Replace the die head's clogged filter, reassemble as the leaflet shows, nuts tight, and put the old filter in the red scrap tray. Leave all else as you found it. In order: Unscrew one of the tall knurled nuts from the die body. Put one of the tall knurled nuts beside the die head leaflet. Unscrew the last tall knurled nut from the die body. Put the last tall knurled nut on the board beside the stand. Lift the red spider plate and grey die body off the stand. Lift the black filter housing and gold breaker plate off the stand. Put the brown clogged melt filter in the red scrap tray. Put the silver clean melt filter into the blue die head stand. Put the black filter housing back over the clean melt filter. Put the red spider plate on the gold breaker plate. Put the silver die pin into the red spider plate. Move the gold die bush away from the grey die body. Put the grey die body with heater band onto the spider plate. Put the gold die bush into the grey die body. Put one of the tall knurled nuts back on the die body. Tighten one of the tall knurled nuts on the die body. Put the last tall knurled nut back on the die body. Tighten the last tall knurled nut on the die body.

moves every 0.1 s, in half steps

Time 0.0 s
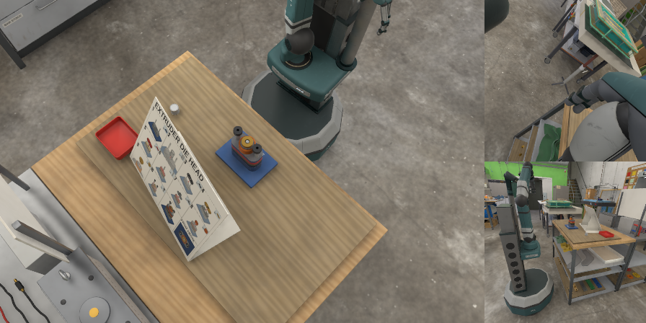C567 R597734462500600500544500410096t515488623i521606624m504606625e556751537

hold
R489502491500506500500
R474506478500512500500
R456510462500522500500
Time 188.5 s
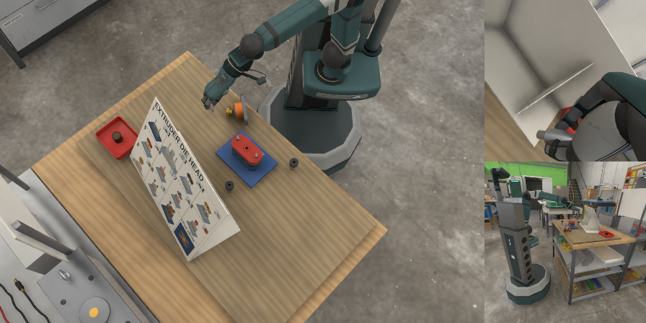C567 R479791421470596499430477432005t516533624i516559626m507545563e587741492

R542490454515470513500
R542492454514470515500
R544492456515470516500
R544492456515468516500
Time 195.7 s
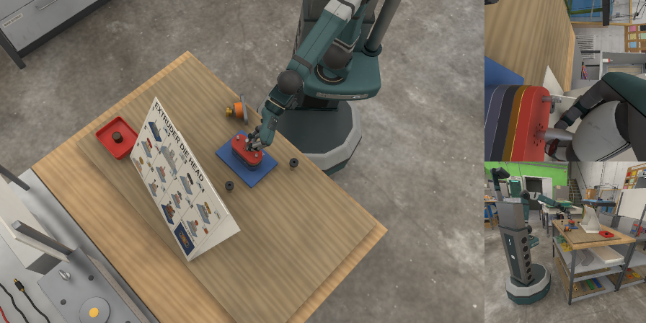C567 R509802392433574492503491400004t516533624i518560626m507545562e592741492

R503502500
R502504501
R500504503
hold
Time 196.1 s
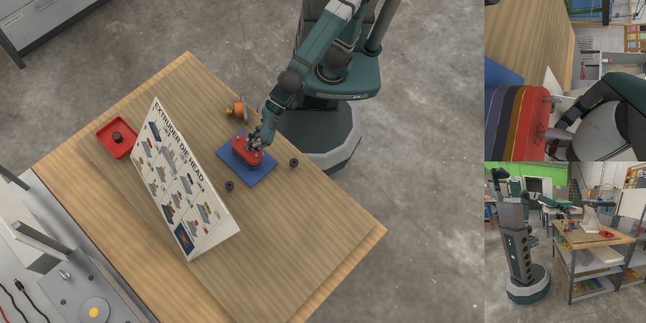C567 R509802392433574492503491400004t516533624i517560626m507545562e592741493

R499504502
R497504500
R496504499t504517494
R498504499
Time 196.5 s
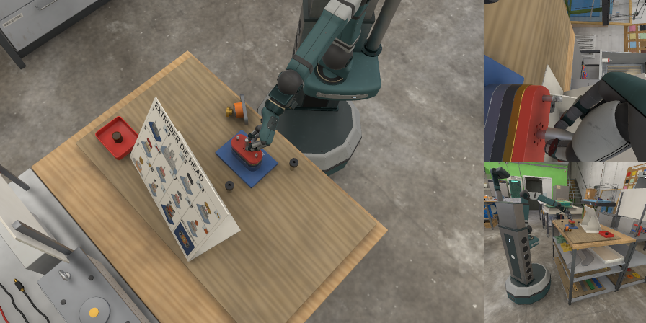C567 R508802392433574492503491400004t517533624i517560626m507545562e592741492

R501506498
hold
hold
R498502499507500495500
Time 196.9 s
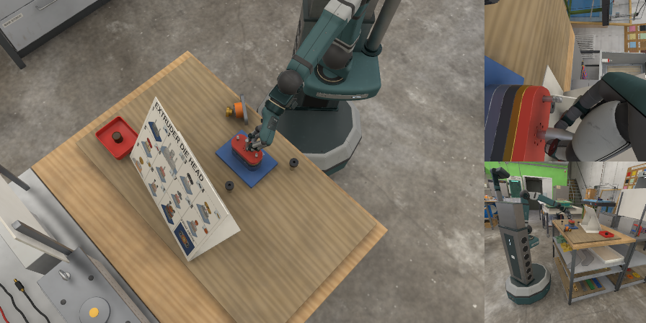C567 R509802392433574492503492400004t517533624i517560626m507545562e592741492

R498498496511500491500
R498498496513500490500
R498498496513500490500
R498500499
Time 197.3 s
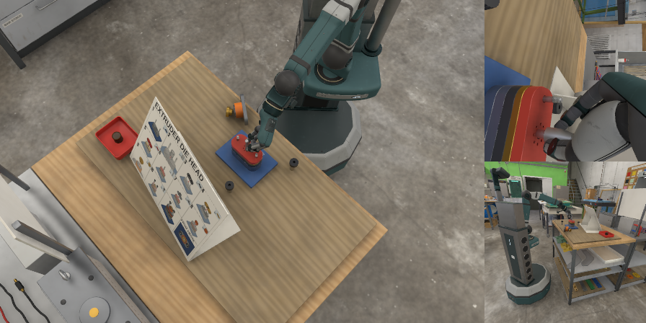C567 R508802391439579499503501400004t518533624i518560626m507545562e590741490

R498502499
R498504499
hold
R497504497
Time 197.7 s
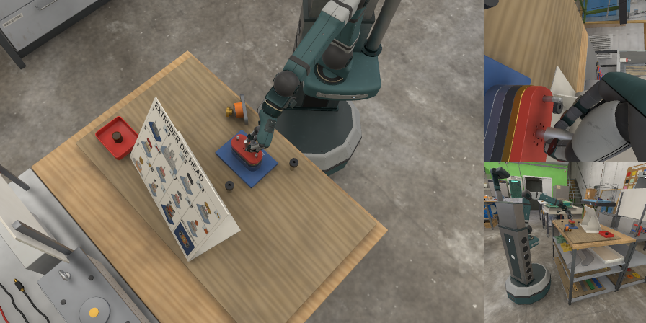C567 R508802391439579499503501400004t518533624i518560626m507545562e589741489

R497504497
R497504497499500502500
R498504499496500502500
R502504501493500505500
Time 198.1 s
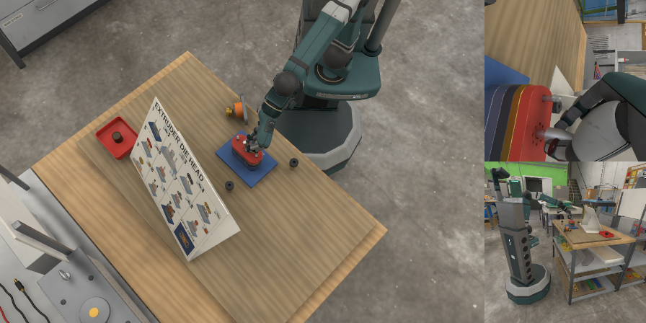C567 R508802391438578498502499400004t517533624i518560626m507545562e589741489

R503506503492500506500
R503506503493500505500
R503506503495500503500
hold
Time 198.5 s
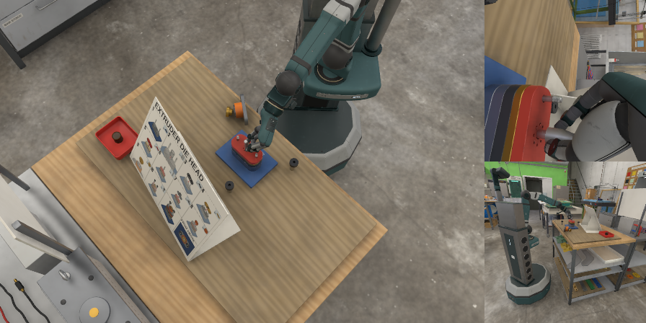C567 R508802391435576494502494400004t517533624i517560626m507545562e591741491

R502506501499500502500
hold
hold
R498502499507500495500
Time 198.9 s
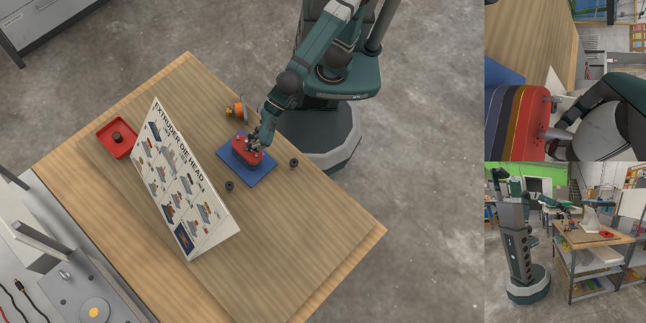C567 R508802391435576494503494400004t517533624i517560626m507545562e591741491

R497496497513500490500
R498496496517500486500
R500496497517500486500
R498498496515500489500
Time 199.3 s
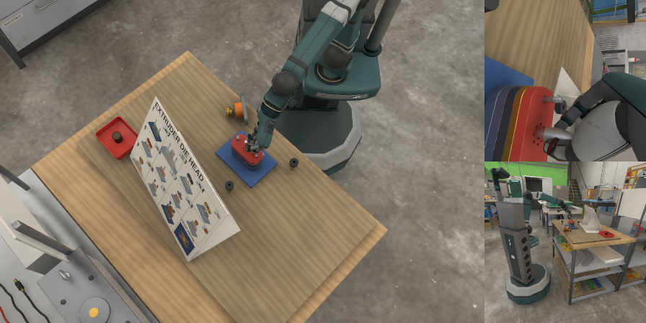C567 R508802391442582503503506400004t519533624i518560626m507545562e588741488

R497500497511500491500
R497502497507500495500
R498504499503500497500
R498504499
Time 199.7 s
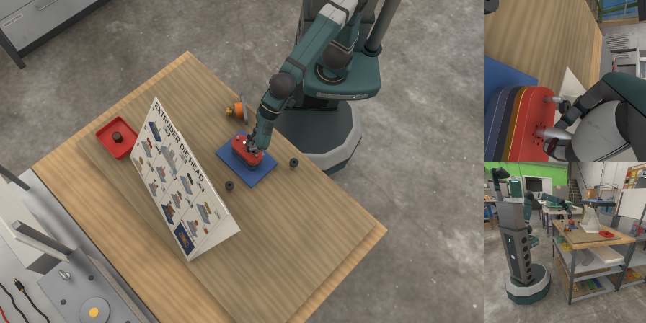C567 R508802391445583507503510401004t518533624i517560626m507545562e586742485

R498504499
R497506497
hold
R497506497
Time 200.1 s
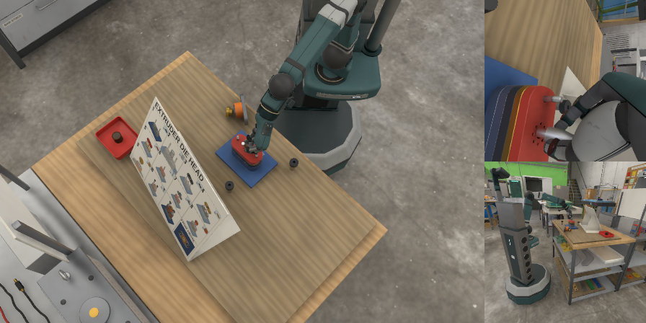C567 R507802391445583507503510401004t518533624i518559626m507545562e586742484

hold
hold
hold
R498500499
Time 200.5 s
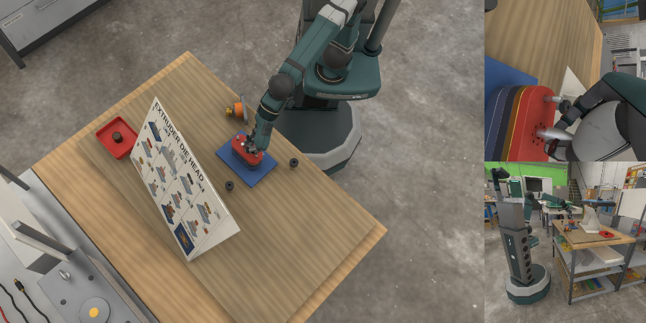C567 R507802390445583507503510401004t517533624i518559626m507545562e586742484

R498498499499500502500
R500496503492498509500
R505492507484496518500
R508494509480494523500
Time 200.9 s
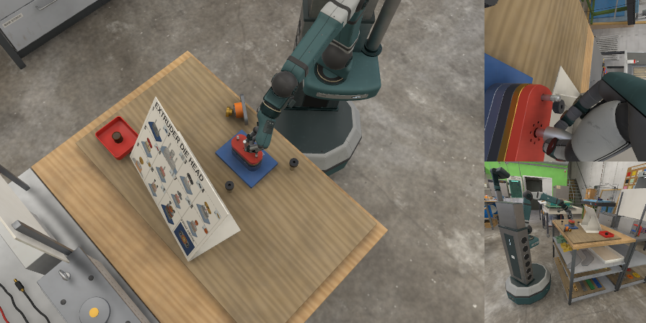C567 R508801391438579500504503400004t519533624i518559626m507545562e588741487

R506498508482494524500
R508502507482494524500
R508502507483496520500
R505500504490498512500
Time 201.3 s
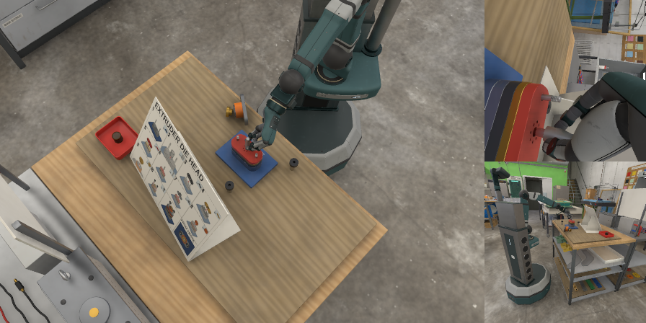C567 R509801392427568488508492401004t519533624i518559626m507545562e593741493

hold
hold
Rt500517495i501482493
hold
